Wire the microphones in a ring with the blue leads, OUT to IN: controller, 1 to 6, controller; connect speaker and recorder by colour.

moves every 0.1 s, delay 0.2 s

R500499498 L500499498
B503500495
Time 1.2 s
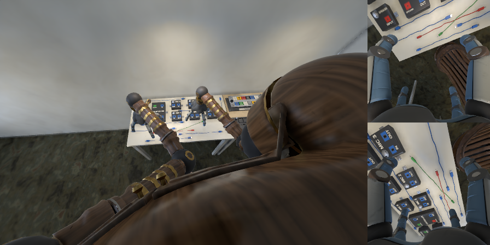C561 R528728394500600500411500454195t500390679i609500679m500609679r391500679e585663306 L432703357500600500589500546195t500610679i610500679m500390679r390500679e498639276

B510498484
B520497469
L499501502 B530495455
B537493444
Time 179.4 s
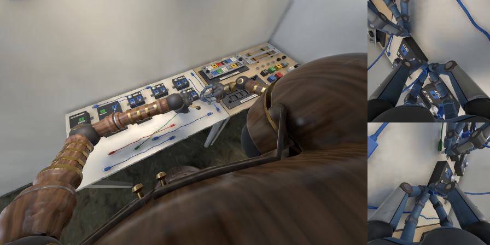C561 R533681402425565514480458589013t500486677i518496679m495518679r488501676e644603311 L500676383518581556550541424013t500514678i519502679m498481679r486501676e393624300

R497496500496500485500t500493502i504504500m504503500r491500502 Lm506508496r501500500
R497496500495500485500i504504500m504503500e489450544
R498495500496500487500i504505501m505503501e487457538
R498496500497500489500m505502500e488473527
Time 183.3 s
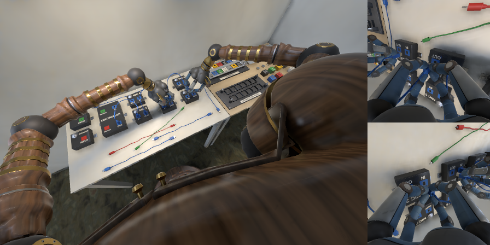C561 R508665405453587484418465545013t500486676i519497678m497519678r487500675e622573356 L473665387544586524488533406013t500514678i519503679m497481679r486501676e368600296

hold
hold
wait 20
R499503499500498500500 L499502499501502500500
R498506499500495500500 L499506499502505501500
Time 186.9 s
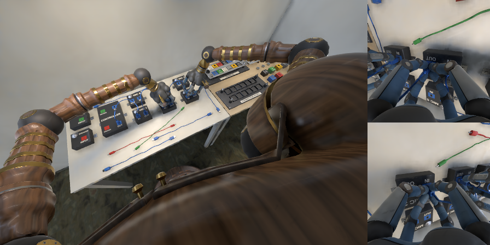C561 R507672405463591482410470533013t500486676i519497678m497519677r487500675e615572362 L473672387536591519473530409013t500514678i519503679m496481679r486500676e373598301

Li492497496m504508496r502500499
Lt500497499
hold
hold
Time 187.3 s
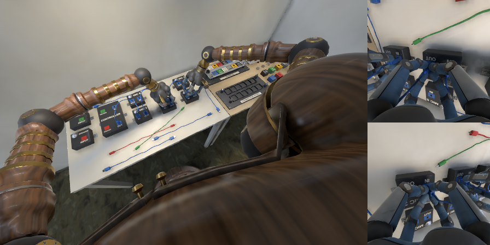C561 R507671405463591482410470533013t500486676i519497678m497519677r487500675e615572362 L473672387536591519473530409013t500513677i519503679m497481679r486500676e373598301

hold
Li491497496
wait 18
R499501499t500502499i492503496m503492496r503500498 L500500499t500496497i489497494m503511495r504500498
R499502498500500499500t500509495i481503489m503481490r514500492 L500501499t500490494i481497489m503519489r512500493
R499503498t500517489i470503480m503471480r524500483 L500503499t500485490i473497483m504527483r520500487
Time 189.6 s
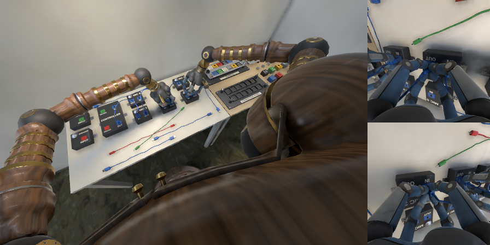C561 R507671405463591482410470533013t500486676i519497678m497519677r487500675e615572362 L473672387536591519473530409012t500513678i519503679m497481679r486500676e373598301

R500503498t500517489i469504479m503470479r524500482 L500503499t500483489i470497480m504530480r522500485
R500504498i470505479 L501504499t500483489i469497479m504531480r523500484
R499505497i471506480m504472481 L501505498t500483489i468497478m504531479r524500483
R498506497t500514490r524499482 L501505498
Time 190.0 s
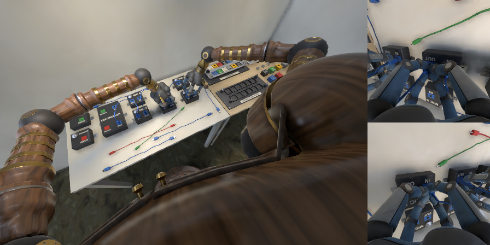C561 R507672405464591482410471533006t500490674i517495676m496516676r489501674e614572363 L473673387536591519473530409007t500510676i518503678m496483678r488500675e373598301

R498507497 L501505499i469497479r523500484e503501502
R499507497 L501506499t500485490i470496480m505529481r522500485e503501502
R499508497i472507480r523498483 L502507499t500486490i471496481m505528481
R498509497 L502508499t500486491m505528482r521501486
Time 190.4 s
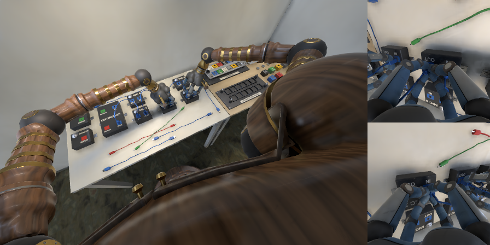C561 R507673405464592482410471533005t500491674i516495676m496516676r490501674e614573363 L473674388536591519473530409005t500509675i516504678m495484677r489499674e373598301

R498510497i471505480m504472480r523499483 L502508499t500487491i472496482m505527482r520501486
L502506499
R498510496r523498484 L502506499
Ri472506481m504472481
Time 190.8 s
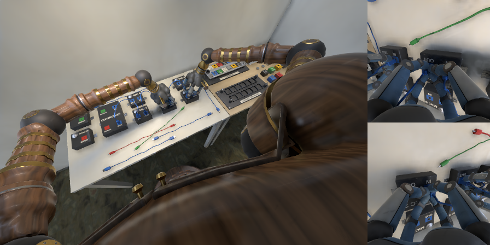C561 R507674406464591482410471533005t500492673i516495675m496516676r490502673e614574363 L473675388536591519473530409005t500509675i516504678m495484677r489499674e373599302

L502506499
Lt500486491i471496481m505528481r521501486
hold
hold
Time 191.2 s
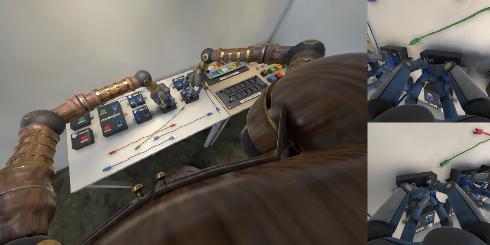C561 R507674406464591483410471533004t500492673i515494675m496516675r490502673e614574364 L472675388536591520473530409005t500509675i516504678m495484677r489499674e373599302

R498506496 L502505499
R498504496t500509494i479504487m503478487r517498489 L502503499
R498502497501500497500t500503498i493502496m501492496r506500496 L502502499
R499500497503500494500t500499500i501500500m500501500r499500500 L502500499t500487491i472496481m504527482
R500499498504499491500t500499500 Lt500493495i480496488m504519488r513501492
R501499500505499490500t500498500i502501500m501501500r498500500e482477514 L501501498t500506501i496496497m504503497r498501500
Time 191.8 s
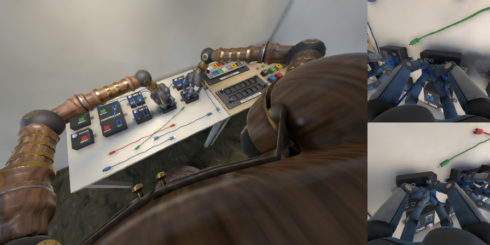C561 R507674406465592483410472533005t500492673i515493675m495516676r490502673e613573363 L472675388536591519473530409005t500509675i516505677m495485677r489499674e373599301

R502498500505500489500t500498500i502501500m501501500r498500500 L500502498t500515503i508496501m504492501r487501504
R502496500505500490500m500501499 Lt500515504i509496501m504490502r485500505
R501497500503500494500t500491502i507503501m502507500r492499502 L500501498t500512503i510495502m505490503r485500505
Rt500488503i511505502m503509501r489499503 Lt500511504i507495501m505493502r487500504
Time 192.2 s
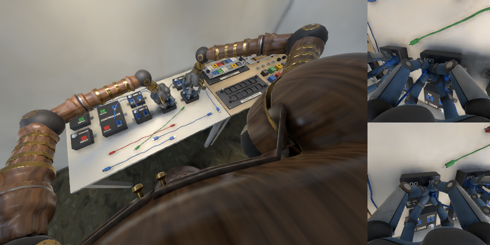C561 R508674406479597489407483531011t500489673i518493676m496519677r487502673e608563368 L473675387536591519473530409012t500514676i518504677m495483677r486500675e373599301

Rt500488504i510505503m503508503r489498504 Lt500511504i502498500m502498500r488500504
Rt500492503i504503502m502503502r492499503 Lt500511505i499500500m500501500
Ri500502501r495499502 Lt500511505r489501504
R499499499501500499500 Lt500502502i493501497m500508497r502501500
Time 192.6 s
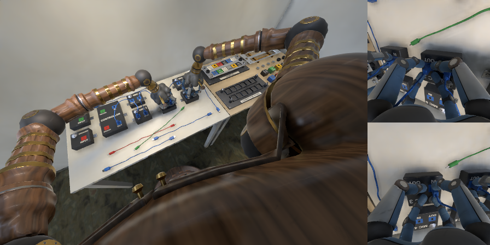C561 R509673406484598492406487531030t500477676i527498677m498527677r478501676e605560369 L473674387536591519473530409028t500521676i527499679m501473679r477500677e373599301

R498499498501500498500m501500500r498500501 Lt500494497i484501492m500516491r513501494
R497498497501499497500t500499501r499500501 Lt500489494i479501488m500522487r520501489
R494497495501499497500 Lt500492496i485500492m500517491r515500492
R491495493 Lt500509505i507498504m501495503r488500506
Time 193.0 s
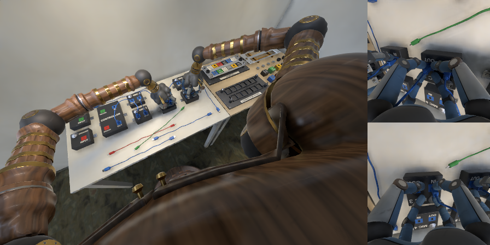C561 R508673406485599493406488531034t500473678i527500678m499527678r473500678e604559370 L473674387536591519473530409023t500520676i522500677m500477678r479500676e373599301

R492495494 Lt500513507i509497505m501493504r485499508
R496495496 Lt500513507i509497505m501493504r483499509
Lt500512506m501496502r487500506
Lt500512505i499500500m500500499r488500505
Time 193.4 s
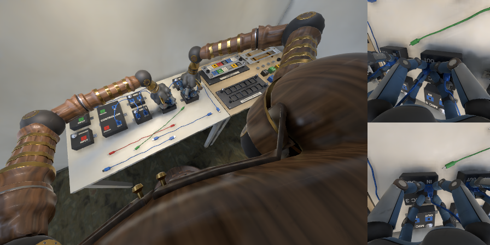C561 R506672404488599493405491530035t500472679i527500678m500527678r472500679e601558371 L473675387536591519473530409022t500518675i523501678m499476678r480500676e373599301

R499500499 Lt500512505i498500499m500502499r488501505
Lt500512505r488501505
Lt500513505r488501505
Lr488501505
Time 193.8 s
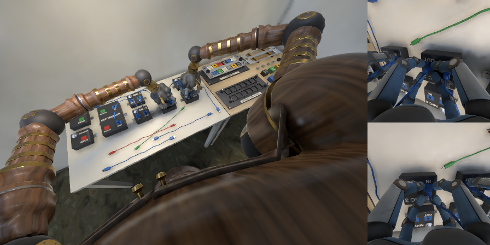C561 R505672404488599493405490530035t500472679i527500678m500527678r472500679e601557371 L473674387536591519473530409028t500521677i526500680m500474679r477500678e373599301

Rt500506500i496500501m500496501r505500500 Lt500513506r487501505
Lt500513506
R500499500500501500500t500506500i495500500m500496500r505500500 Lt500514506
Rt500506500i494500500m500494500r505500500 Lr488501504
Rt500506500i494500500m500494500r505500500
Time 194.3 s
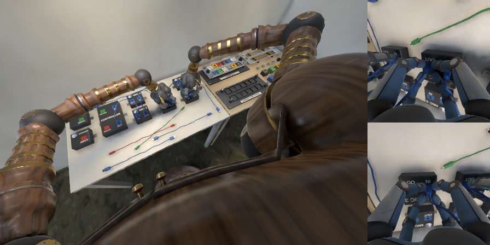C561 R505672404488599493405490530027t500478679i524500679m500524679r476500679e601558372 L473674388536591519473530409029t500523678i526500679m500475679r475500679e373598301

Rt500506500i494500500r506500500 Lt500515506
Ri494500499m500499499r506500499
Rt500502499i498500499m500497499r502500499
R499501499t500511493i485500491m500483491r514500492 Lt500516506
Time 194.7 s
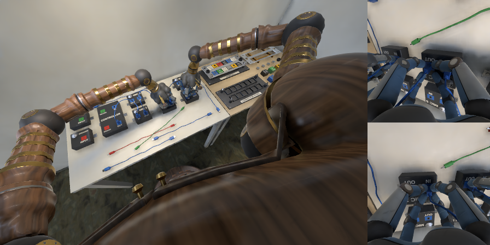C561 R505671404488599493405490531018t500483680i519500680m500521680r481500679e601558372 L473674388536591519473530409029t500523678i526500679m500475679r474500679e373598301

R499502499t500520488i472500482m500470482r526500483
R499504499t500526483i464500474m500463474r535500475
R500507499i465500475r534500476 Lr490501504
R500509499t500524484i466500476r533501477 Lt500516506
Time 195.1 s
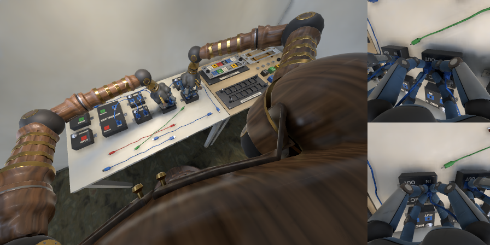C561 R505672404488599493405490531015t500485679i517500679m500519679r483500678e601558372 L473674388536591520473530409030t500524678i526500679m500475679r474500679e373598301

R499512499m500464475r532501477e495507503 Lt500516505r491502503
R499515499500500500500i466500476r533500477 Lr492502503
R499513499
R500513499 Lr493502503
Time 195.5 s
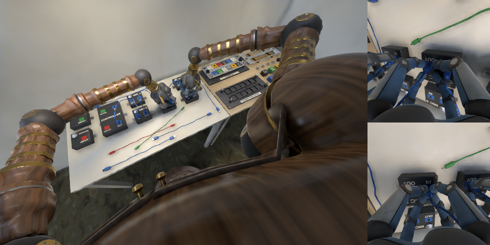C561 R505673405488599494405490531014t500486678i517500678m500519679r484500678e601559373 L473674388536591520473530409030t500525679i526500679m500475679r473499680e373598302

hold
Lt500514506r494503503
hold
Lt500513505r494503502
R499511500 Lr495503502
R499507500 Lt500512505
R499503500
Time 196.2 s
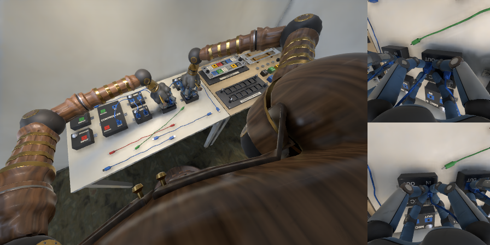C561 R505674405487599494405490531014t500486678i517500678m500519679r486497677e601559373 L473674389536591520473530409031t500526679i526500679m500475679r473499680e373599303

R499500500 Lr496504502
R499499500
Lt500511505
Lr497504502
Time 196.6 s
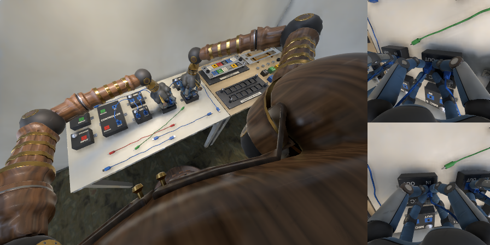C561 R505673405488599494405490531014t500486678i517500678m500519679r486497677e601559372 L473673388536591519473530409031t500526678i526500679m500475679r473499680e373598302

Lr497504501
Lt500510505r498504501
L499505497t500510504
R499500500 L499501498t500510504r498504501
R499501500t500512493i482500489m500480489r516502490 L499491498500500501500t500513504i502500500m500498500r495503501
R500502500t500500501i499500500m500499500r500500501 L499476497499500502500t500512503r496502500e500482507
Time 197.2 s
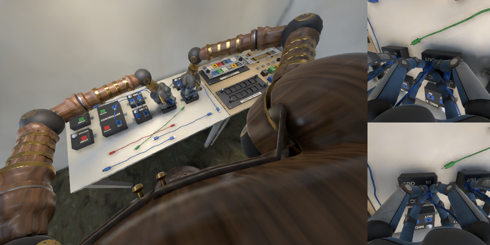C561 R505673404488599494405490531014t500486678i517500678m500519679r486497677e601559372 L473673388536591519473530408031t500525679i526500679m500475679r473501680e373598301

Rt500499500i501500500m500501500r499500500 L500474498499500502500t500501500r500498499
R500503499t500499500i501500500m500501500r498501500 L500485499t500493497r502497499
R499503499t500498499i501500499m500501499r498501499 L500483499498500503500t500491497r502497499
R499500499t500498499i502500499m500502499r497501500 L499460499496499507500
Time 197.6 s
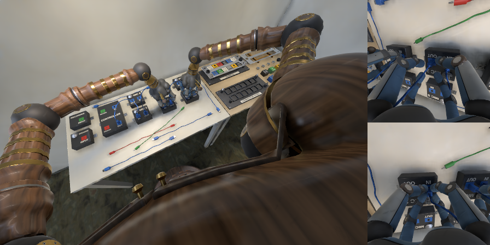C561 R506673404488599494405490531018t500484679i519500679m500522680r485496678e601559372 L473665387534592518472528408043t500536682i528500679m500473679r470502680e373592303

R499493499t500495499i503500499m500504499r495501500 L499443498495499509500t500497499e512454520
R500485499t500490500i509501500m500508500r489502501 L497439495494500510500e515450520
R501473499m500505500r491502501e502484498 L489448489495502510500e508459511
R502460499500500501500i505500501r493502502e505478495 L478462479496504508500e494471498
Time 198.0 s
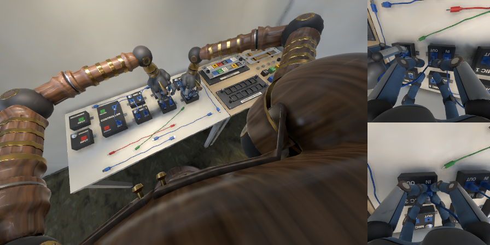C561 R506672404488599493405490531025t500480678i522499678m500524678r481497677e602558371 L472648386524596513471520406036t500528679i528500679m500473679r472500679e375580308

R502449500r497502501e508474492 L465476470498506505500e478482484
R503441500499500501500e509472490 L456487463499509504500e466491472
R506444499497503500500e508474490 L452494459499511503500e462496466
R512453499494507498500e505477492 L451496458499511503500e461497463
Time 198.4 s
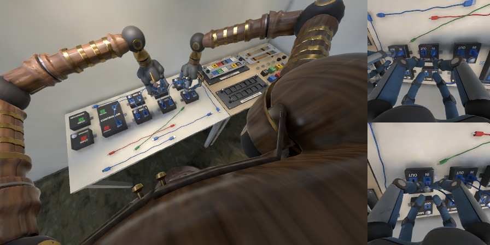C561 R506653404486599494406489531036t500472678i528500679m500528679r473499678e604548368 L460633376514599508462513408035t500528679i528500679m500473679r472500679e371566306

R519468497491514495500e500481495 L452496459499511503500e463496460
R527484495488522490500e495485499 L452496459499511503500e465496458
R531495493486527486500e490489503 L451496458499510503500e467497455
R532499492485529483500e487491506 L451496458499510503500e469496453
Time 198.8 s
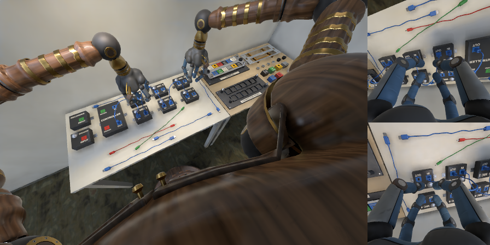C561 R514636404490599486412497546036t500472678i528500679m500528679r473500678e608536364 L440631359511599506447511416035t500528679i528500679m500473679r472500679e354564290

R533502491486530481500e484493508 L451496458499511503500e472496451
R533505491488530479500e483495509 L451496458499511503500e475496449
R532512491489529478500e480500512 L452496458499511503500e478497447
R532522491490528476500e479509515 L452496458498511503500e480497445
